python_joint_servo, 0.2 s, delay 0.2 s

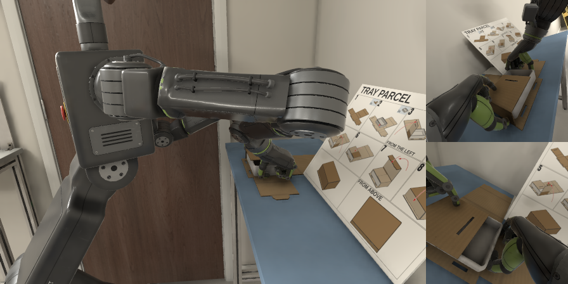R joints 86 54 -113 128 28 -71 122, 440 -184 -1, 12 24 -96, 91 -41 1, 22, tips 17 21 106, 17 72 108, 6 44 74, -10 40 66, -21 39 60. L joints 39 12 -31 86 73 -71 -30, 492 -42 37, -10 -42 -90, -37 86 -35, 48, tips 15 -4 124, 15 -90 124, 6 -44 75, -10 -41 66, -22 -39 60. Torso joints 426. Base. Camera -73 -725 354, 46 83 -30, 86 -50 -5
right.servo_j([1.503, 0.943, -1.978, 2.242, 0.492, -1.243, 2.127])
right.gripper.move(0.022)
right.move_thumb(0.017, 0.021, 0.106)
right.move_index(0.017, 0.072, 0.108)
right.move_middle(0.006, 0.044, 0.074)
right.move_ring(-0.010, 0.040, 0.066)
right.move_little(-0.021, 0.039, 0.060)
left.servo_j([0.680, 0.206, -0.547, 1.499, 1.273, -1.240, -0.518])
left.gripper.move(0.048)
left.move_thumb(0.015, -0.004, 0.124)
left.move_index(0.015, -0.090, 0.124)
left.move_middle(0.006, -0.044, 0.075)
left.move_ring(-0.010, -0.041, 0.066)
left.move_little(-0.022, -0.039, 0.060)
torso.move(0.426)
base.move(0.000, 0.000, 0.000)

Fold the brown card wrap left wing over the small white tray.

right.servo_j([1.481, 0.930, -1.988, 2.231, 0.466, -1.247, 2.144])
right.gripper.move(0.023)
right.move_thumb(0.018, 0.020, 0.109)
right.move_middle(0.006, 0.044, 0.075)
right.move_little(-0.021, 0.039, 0.059)
left.servo_j([0.683, 0.217, -0.576, 1.474, 1.290, -1.208, -0.535])
left.gripper.move(0.047)
left.move_index(0.015, -0.089, 0.124)
left.move_little(-0.021, -0.039, 0.060)
torso.move(0.425)
